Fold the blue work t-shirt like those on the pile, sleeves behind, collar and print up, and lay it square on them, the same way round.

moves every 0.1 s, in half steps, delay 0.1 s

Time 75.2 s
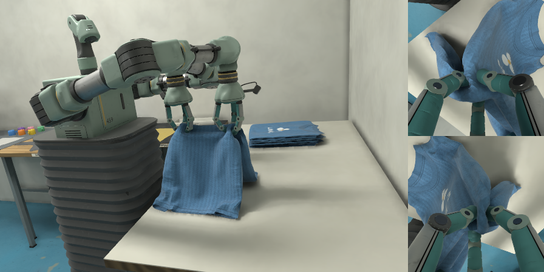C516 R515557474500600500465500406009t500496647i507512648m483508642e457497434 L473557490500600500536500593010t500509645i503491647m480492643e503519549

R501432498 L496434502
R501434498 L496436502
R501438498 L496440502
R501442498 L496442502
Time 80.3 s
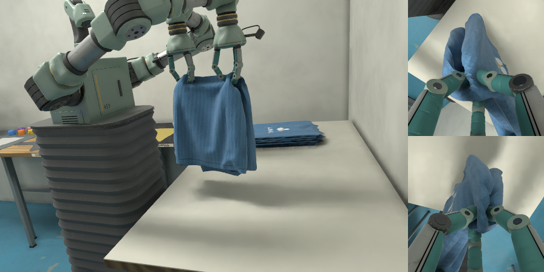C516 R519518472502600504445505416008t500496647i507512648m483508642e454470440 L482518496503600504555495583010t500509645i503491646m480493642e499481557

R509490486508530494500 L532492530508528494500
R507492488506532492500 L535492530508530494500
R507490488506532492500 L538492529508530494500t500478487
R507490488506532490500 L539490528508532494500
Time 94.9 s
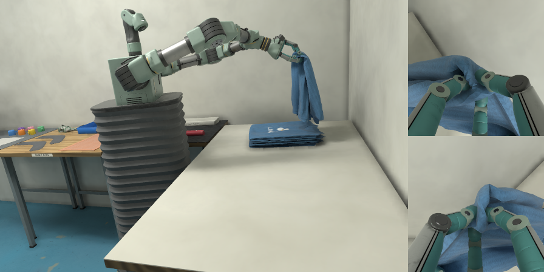C516 R608514587589542483458591507007t500496647i505512648m484507642e507480546 L617514630589542482542409491010t500507646i498489646m478496642e511502686

R553512474497502482500i469473472e514544530 L555510484497500482500
R548512477497500485500e512544529 L550512487496500483500
R544512479497502485500e510550529 L544512488497498485500
R537512481499502486500i469472471m518492490 L537512490497498485500t500477485
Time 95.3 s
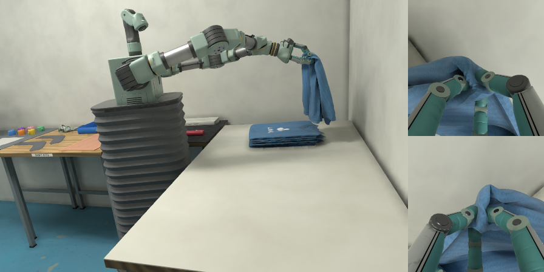C516 R619517584593532482469595505007t500497647i505513648m484507642e510489551 L629517626593532480531405493010t500507646i498489646m478496642e514509674

R534510481499502486500 L533510489497500487500
R528508482499502489500 L528508492498500490500
R523506485498502490500 L524506494498500490500
R516504487e501532530 L515506497i475527473
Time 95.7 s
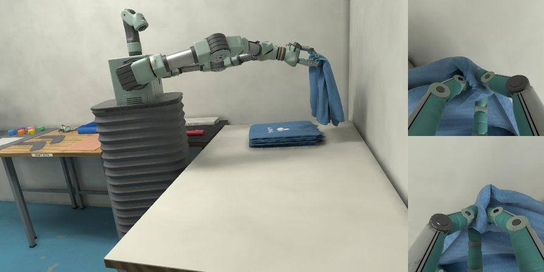C516 R626520582595525481476597504007t500497647i505513648m484507642e511495555 L636519624595525479525403494010t500506646i497489646m479496642e516512666

R510502488500500494500e501522524 L510504498498498493500
R505498491500500494500 L503500500
R501496490 L502498501
R499496492
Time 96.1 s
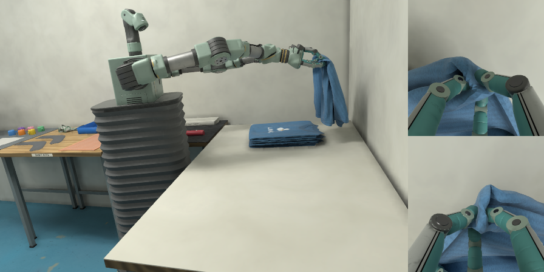C516 R629521581596522481478598503007t500497647i505513648m484507642e511497557 L638520623595522479521402495010t500506646i497489646m478496642e516513662

hold
hold
hold
hold
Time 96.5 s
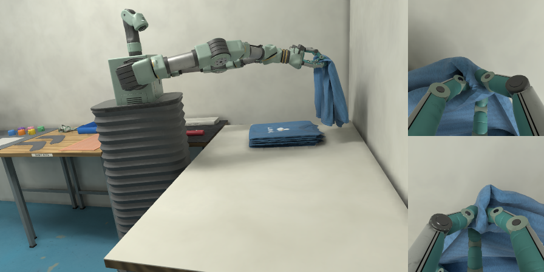C516 R630521581596521481479598503007t500497647i505513648m484507642e511498557 L639521623595522479521402495010t500506646i497489646m478496642e516513660

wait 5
R487502494502502501500 L486504504500500500500
R481510495 L479510506500500503500
R477518496502502504500 L472518508500500506500
R474520497502500507500 L469520508500498506500
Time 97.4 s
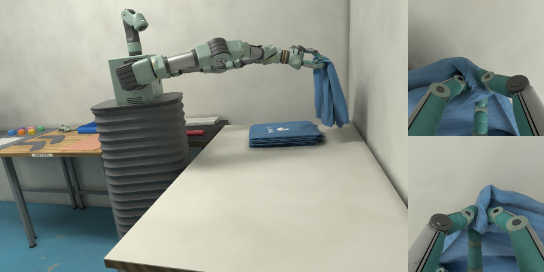C516 R629522581596522480478598504007t500497647i505513648m484507642e511497557 L638522623595522479522403495010t500506646i497489646m478496642e516514661

R471522497502500507500 L469526508502498507500
R469524497502500507500 L468528507502500507500
R467528499502502510500 L467528509502500510500
R467528499502502510500 L464528509502500510500
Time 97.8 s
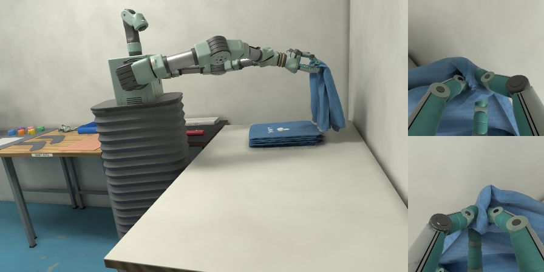C516 R625527582595526481474597504007t500497647i505513648m484507642e511496553 L634527624594526480526404494010t500506646i497489646m478496642e515516668

R463530500502502510500 L463530510501498511500
R460530501502502510500 L461530512501498511500
R460530501503502513500 L460532511503500513500
R459530499504502514500 L460532511503500513500
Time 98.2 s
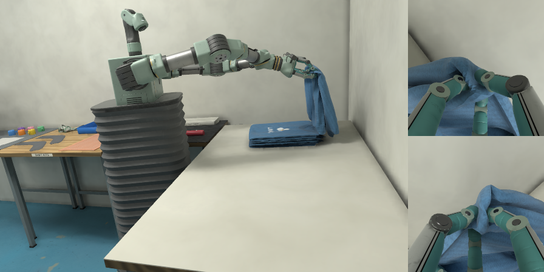C516 R619533583593532481469595505007t500497647i505513648m484507642e511494551 L628533625592532480532405493010t500506646i497489646m479496642e514518675

R457532501504500514500 L457532511503500513500
R456532502504500514500 L457532511503498513500
R456532502503502513500 L456532512504498514500e492500525
R455532501503502513500 L454534511503498515500e492496525
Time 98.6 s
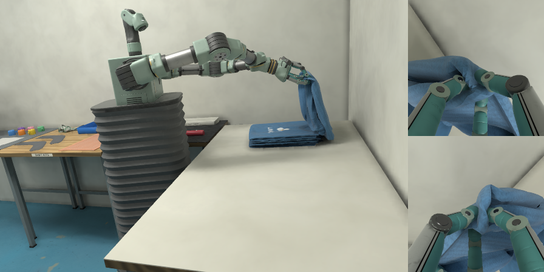C516 R611540585590541482460591507007t500497647i505513648m484507642e511492547 L621540627589540481539409491010t500506646i497489646m478496642e512520683

R453534503503502513500 L454534511503500515500
R453536503504502514500 L454536511501500514500
R453536503504502514500 L456534512503500513500
R455536501503502513500 L456536512503498513500
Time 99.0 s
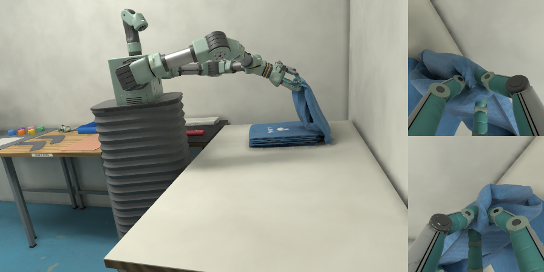C516 R605546586587547482454588509007t500497647i505513648m484507642e510492546 L614546628586547481546412490010t500506646i498489646m479496642e511520687

R455536501503500513500 L456536512503498513500
R455536501503500513500 L455536510503498513500
R456534502504502511500e501506498 L457534511502500510500
R456534502502502510500e502506504 L457532511502500510500
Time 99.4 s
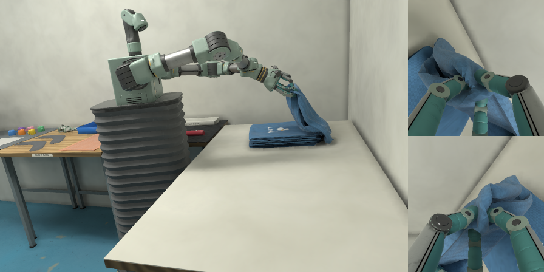C516 R597553587583553484447585510007t500497647i505513648m484507642e510492544 L607553630582554482552416489010t500506646i498489646m478496642e509521691

R458534504502502510500 L458532512502500510500
R459532502502502510500 L460530511502498510500
R460530501502502510500 L461530509502498510500
R464528499501502508500 L464526509502498510500
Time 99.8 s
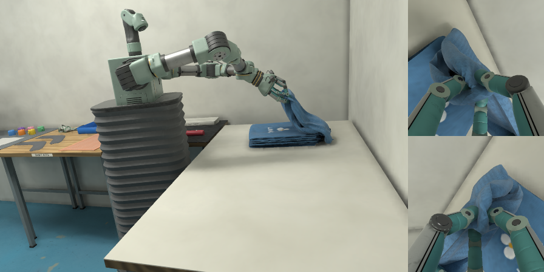C516 R590560589580558484443581511007t500497647i505513648m484507642e511492545 L600560632579558483557419487010t500506646i498489646m479496642e507523695

R464526499501500508500 L467524509
R467526499502500507500 L469522508502500507500
R470522498502502507500 L472522508502500507500
R474518499 L475518508
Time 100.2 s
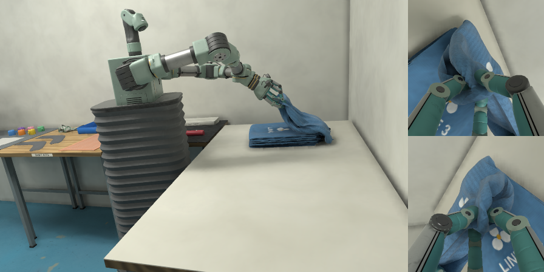C516 R584565590577562485439578512007t500497647i505513648m484507642e511493544 L594565633577562483561422487010t500506646i498489646m478496642e505524698

R483510499500502503500 L482510506
hold
L496498502
hold
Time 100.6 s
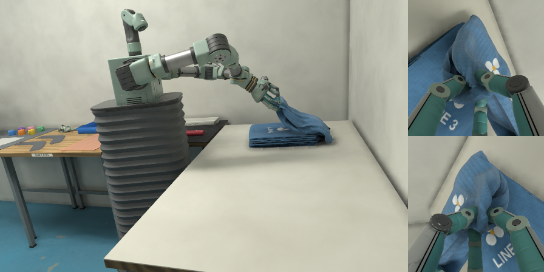C516 R581568591575564485437577512007t500497647i505513648m484507642e511494544 L591568633575564483562423486010t500506646i498489646m478496642e504525700

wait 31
R495498493
R490504494500500503500 L492502504500498503500
R483510496 L483508504
R476516498500502506500 L476516506500498506500
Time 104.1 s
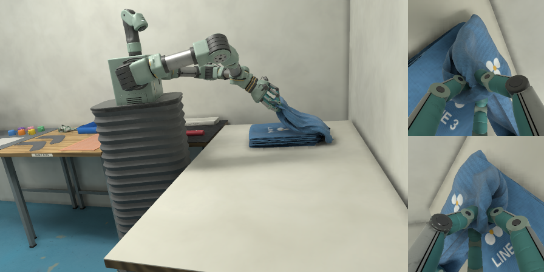C516 R581569591575565485437576512007t500497647i505513648m484507642e511494544 L590568634575565484563424486010t500506646i498489646m478496642e504525700

R472520500500502506500 L474520507500500506500
R469524500502502507500 L471522507502500507500
R466526500502502507500 L468524510502498507500
R466528500502502507500 L467526509502498507500
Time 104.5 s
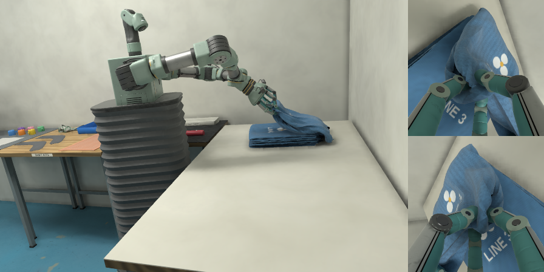C516 R576573592573567485434574513007t500497647i505513648m484507642e511496544 L586573634572567484566426486010t500506646i498489646m478496642e503527701

R465528502502502507500 L464528509502498507500
R463530500501500508500 L464528509502500510500e495506506
R460530501502500510500 L463530510502500510500e494500510
R460532501502502510500 L463528510502500510500e495506506
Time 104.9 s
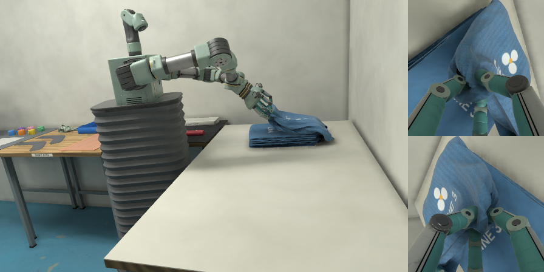C516 R571578593570570486431571513007t500497647i505513648m484508642e512498545 L580578636569571485569429485010t500506646i498489646m478496642e501528703

R460532501502502510500 L461530509502498510500e492508509
R460530501502502510500 L461528509502498510500
R460530501502500510500 L461528509502498510500
R460530501502502510500 L464528509502498510500
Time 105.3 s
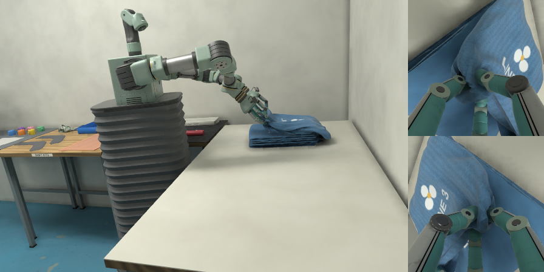C516 R564584595566574487427567515007t500497647i505513648m484508642e512501545 L573584637565575486573433484010t500506646i498489646m478496642e500529705

R463528500501502508500 L464528509502500510500
R465526502501502508500e501512508 L467526509504500508500
R465526502501500508500e502516504 L467524509502500507500
R466522500501500508500t500527482e502516501 L468520507502498507500
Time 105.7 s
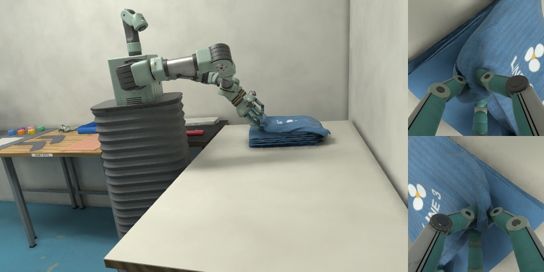C516 R558590596562578488424563515007t500497647i505513648m484508642e512503545 L567589638561578486576437483010t500506646i498489646m479496642e498531707

R469518500501502508500e501516498 L469516508502498507500
R470516498502502507500e500510503 L471516507502498507500
R472516500502502507500e500510503 L474516507502500507500
R474512499e500510503 L476512506
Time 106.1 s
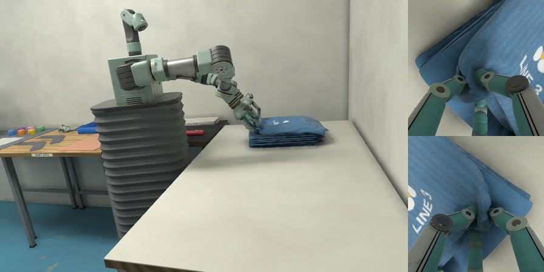C516 R553593597559580489421560516007t500497647i504514648m484508642e512505546 L562593639558580487578440483010t500506646i498489646m478496642e497532708

R477508499500500506500m518491489e501512496 L479508506500498506500
Re501510496 L485506506502498504500
R488502495t500527481
hold
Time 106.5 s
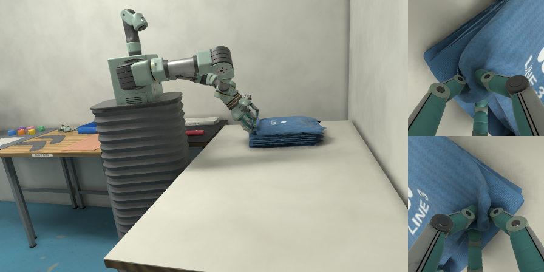C516 R550594597557582489420558516007t500497647i504514648m484507642e512506546 L560594640556582487580442483010t500506646i498489646m479497642e496532709

L496502502
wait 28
R494502495 L495500503
R491502495 L492502504
R487504497 L486504504
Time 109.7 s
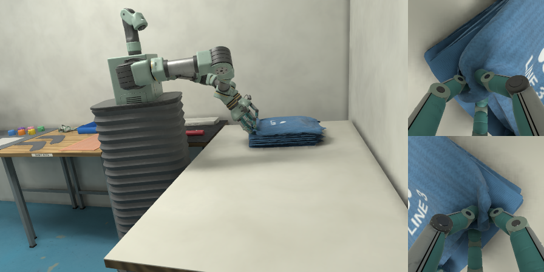C516 R550595597557582489420558516008t500497647i504514648m484507642e512506546 L560595640556582488580442483010t500506646i498489646m479497642e496532709

R481506497 L483504504
R481506497 L483504504m524504489
R481506497 L483506504
R485504496 L486506504
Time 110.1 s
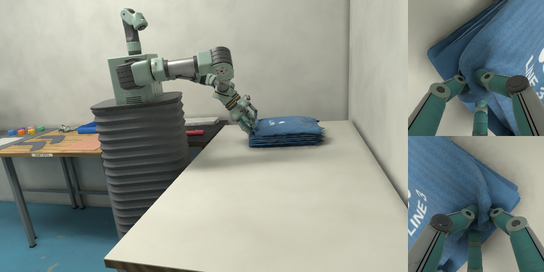C516 R549595598557581489420558516008t500497647i504514648m484507642e513506547 L558595640557582488580442483010t500506646i498489646m479497642e496532710

R487504497
L492504504t500477485
hold
hold
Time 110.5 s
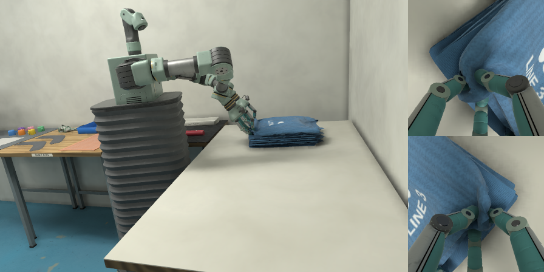C516 R547596598557581489420558516008t500497647i504514648m484507642e513507547 L557595640557581487579442483010t500506646i498489646m479497642e495532711

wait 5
Rt500525483i471472473m517492491 Lt500479486i476525475m522503490
Rt500506493i488482487m506499497 Lt500496495i493515489m511497497
Rt500476500i518499498m488509504 Lt500522501i523498500m493486503
Rt500460500i529506499m478516505 Lt500534501i538489500m483480504
Rt500462499i537513499m477517504 Lt500533501i538487501m481480504
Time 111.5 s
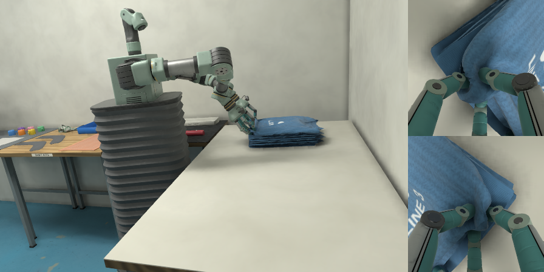C516 R547596598557582489420558516020t500485647i510510646m478511644e513507547 L556596641556582488580442483020t500517646i507492645m476491644e495533711

Rt500474498i526512499m485510501 Lt500524500i528487501m483485502
Rt500491499i515508499m489508500 Lt500510500i513494500m487489501
Rt500499500i507505499m493505500 Lt500503500i504497500m490490500
R497498497i501501501 L496500499t500499500i501499500m491491500
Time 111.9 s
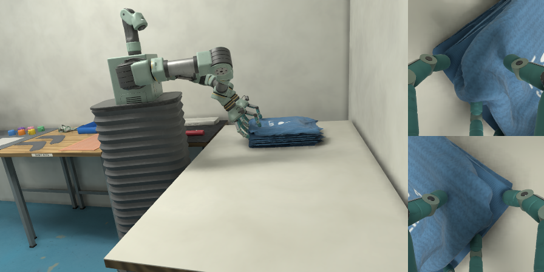C516 R547596598556582489420557516078t500453646i541523646m459524646e512507547 L556595641556582488580443483076t500547647i539477647m460478646e495532711

R493494499i498500501 L490496499
R487488500m498501501 L484492500502500501500
R483480501500500503500m500500501 L479484500500500503500
R477474502m503498500 L476478501m498495501
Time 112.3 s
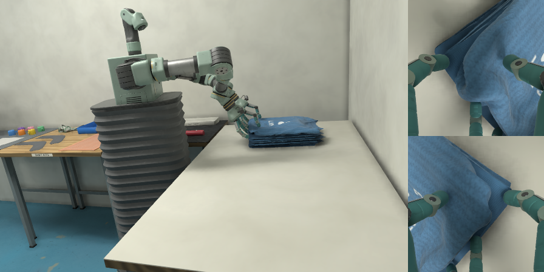C516 R546595598556582489420557516079t500454646i540523647m456525647e512506547 L555595642555582488581443483080t500546647i539477647m455472646e495532711

R475472502m504498500 L477470502500500503500m504504500
R473468504500500503500m503498500 L475466502m507507500
R472464505 L473462504502500504500
R472462505502500504500 L471460504502500504500
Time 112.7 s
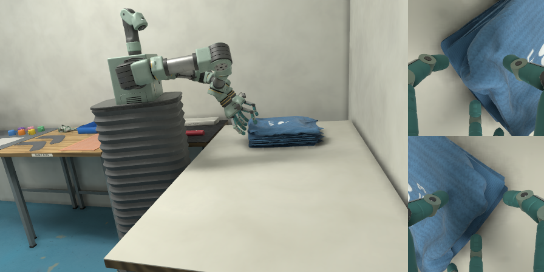C516 R542591599554583489418556516076t500454646i539523647m460523647e512503547 L551590642554583488581445483077t500546647i539477647m458475646e494529713

R471460504502500504500 L471458504502502504500
R471458504 L469458503502500504500m501501500
R469456503500500506500 L471456504502500504500
R471456504 L471456504502500504500
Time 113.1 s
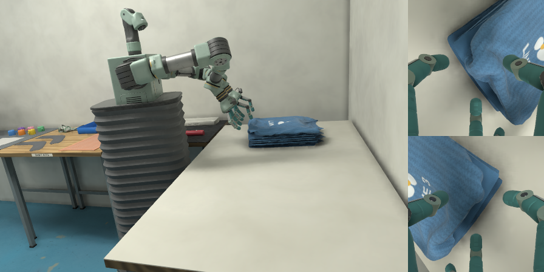C516 R536583600552585490417553517076t500454646i539523647m460523647e511496547 L545583644552585489583447482075t500546647i539477647m460477646e493524716

R472458502 L473456504
R473458504500500503500 L472460502502500504500
R475460502 L475460502
R476462503502500504500e492472501 L476464503500500503500
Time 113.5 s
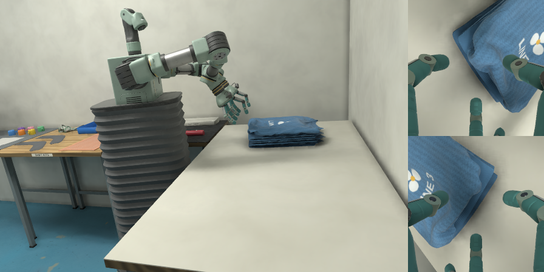C516 R532577601551586490416552517076t500454646i539523647m460523647e511492547 L541577644550586489584449482075t500546647i539477647m460477647e492520717

R480468502 L480466502500500503500e498478506
R483474501 L483474501e498480506
L490482499
R494492498
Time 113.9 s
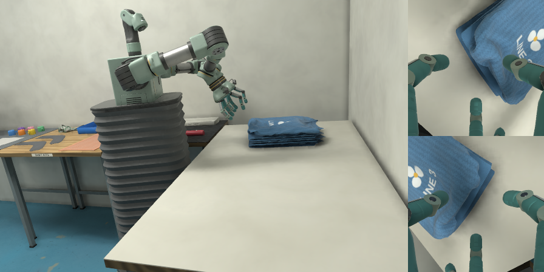C516 R529572602549586490415550517076t500454646i539523647m460523647e509487546 L538571645549587489585450482075t500546647i539477647m460477647e492516719

hold
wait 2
R510498498500500506500t500501501i499499500m502499500 L508498494500500506500t500498500i499501500m501501500
R521498497503500513500t500510501i491495500m509495500 L519498490503500513500t500490500i491505500m509505500
R535500496504502517500t500512500i490494500m511494500 L531498485504500517500t500488500i490506500m510506500
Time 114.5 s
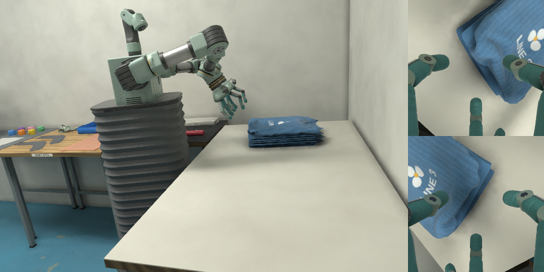C516 R529571602549587490415550517076t500454646i539523647m460523647e509486546 L538571645548587490585451482075t500545647i539477647m460477647e492515719

R539502494505502519500t500513500i489494500m511494500 L535500483505500519500t500488500i489506500m510506500
R541504495506500521500t500503499i498499499m502499499 L538502483505500519500t500496500i496502500m504502500
R541506495505500522500t500508498i490494497m510494497 L540504484503500521500t500493498i491505497m509505497
R542508496505500522500t500504500i497498500m503498500 L540508484505500522500t500497500i497502500m503501500
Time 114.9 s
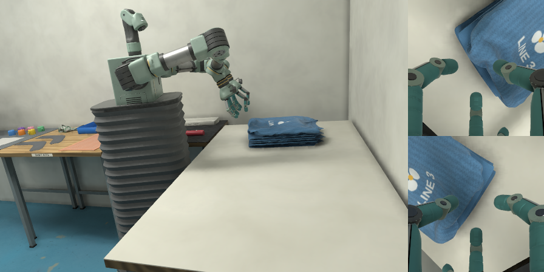C516 R535572601538592492410539519051t500467647i529517647m471517647e510489541 L544572643538592492590461481050t500532647i529483647m471483647e497514713

R542510496505500522500i497498501m503498501 L540510484505500522500t500496500i496502500m503502500
R541514495506500521500t500502500i498498500m502498500 L537514484506500521500t500497500i496502500m503502500
R538516495506500521500t500512496i485491494m516491494 L534516484506500521500t500487495i484510493m516510493
R532518496505500519500t500504499i496497499m505497499 L530518486505500519500t500498499i497502499m503502499
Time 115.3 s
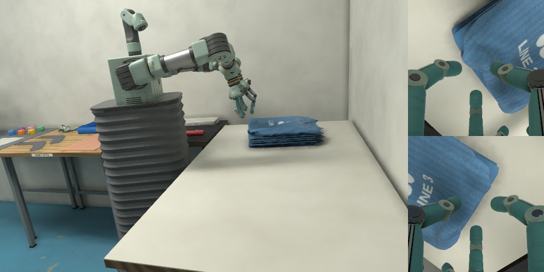C516 R544575601523597495405524520040t500472646i524514646m476514646e511496539 L552575640523597495595476480038t500527646i523487646m476486646e504513702

R529520496503500518500t500498501i503502501m497502501 L526520488503500518500t500503502i504498502m497498502
R521524497504500517500 L522524490503500518500t500507503
R518528497504500517500i505503502 L518528491504500517500
R515534497504500517500 L515534492506500515500
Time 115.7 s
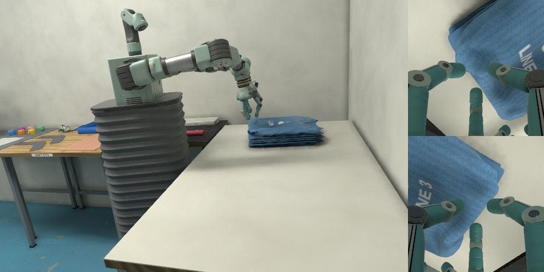C516 R548579600513599497403513520036t500474646i522513646m478513646e511499541 L556578638513599497597487479036t500527646i522487646m477487646e507513697

R515540497504500514500 L514538493504500514500
R513542497503500513500 L511542493503500513500
R510542498502500510500 L509542495502500510500
R506538500 L504540495502500507500
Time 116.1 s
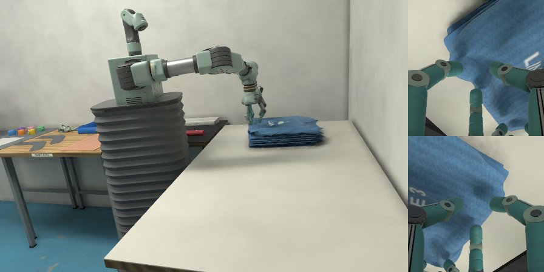C516 R551586600503600500402503520040t500473646i525514647m476514646e512506543 L559585637503600499598497479039t500528646i524486647m476486647e510516689

R501536498502500504500 L503534497
R498530499 L500528497
R497528497 L498526499
R498524499 L496524499
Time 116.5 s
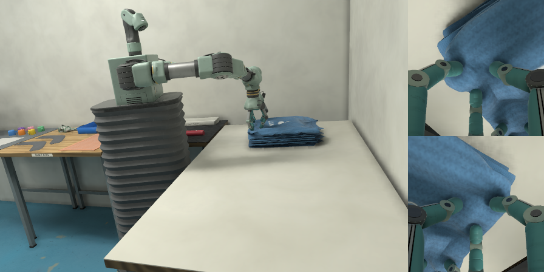C516 R552593600500600501402500520040t500473646i525514647m476514646e513512545 L560592637500600500598500479039t500528646i524486647m476486647e511520686

R498520499 L497522500
R496518499t500499500m499500501 L497518500
R496518499 L498516499
L497514500i501499500
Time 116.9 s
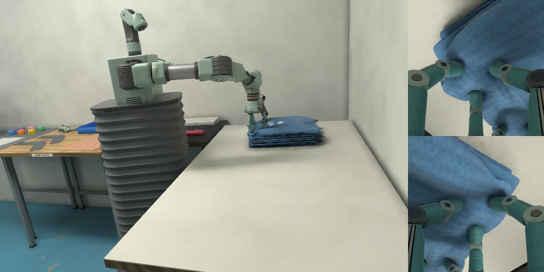C516 R552596600500600501402500520039t500473646i524514646m477513646e513514546 L560596637500600500598500479039t500528646i523486646m476486646e511523685

Rt500499501
Rm498502502 Li502499501
hold
Ri500501501m497502502 Lt500501501m499500501
Rt500498502 L497512500
hold
Rt500494502i503502501m494504502 Lt500505501i506498501m495498501
R497508497t500486500i510506500m487508501 L497506500t500512501i512494501m489495501
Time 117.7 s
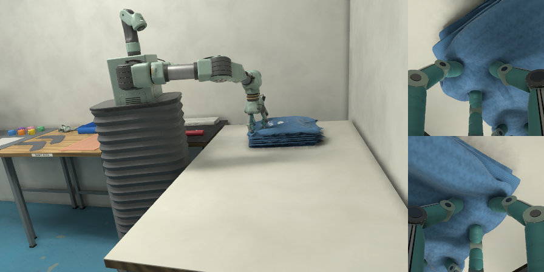C516 R552596600501600501402501520038t500473647i524514647m477513646e513515546 L560596636501600500598499479039t500528646i524486646m476486646e511523685

R497504497t500485500i511507500m485509501 L497502500t500513501i513493501m488495501
R497502497t500485500i512507500m485509501 L499500502t500513501i513493501m489495500
R497500495t500488501i508505500m488507501 L499500504t500511501m491496500
R496500492i505503500 L500498506t500510501
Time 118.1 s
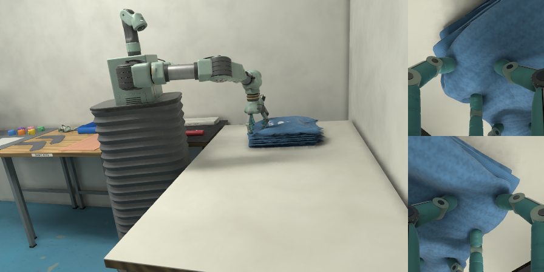C516 R552596600500600501402500520059t500464646i533519647m468519647e512515546 L560596637500600500598500479058t500535646i534481647m468482647e511523685

R498500490t500500501i496498499m503498499 L500498506t500505501i500499500m497498500
R498500490t500512498i484490496m517490496 L500500506t500494499i490505498m509504498
R496500489t500522494i472484490m529483489 L501500508t500483496i479511494m521511494
R495502488t500524492i472483488m530482487 L499500510t500476492i471517488m530516488
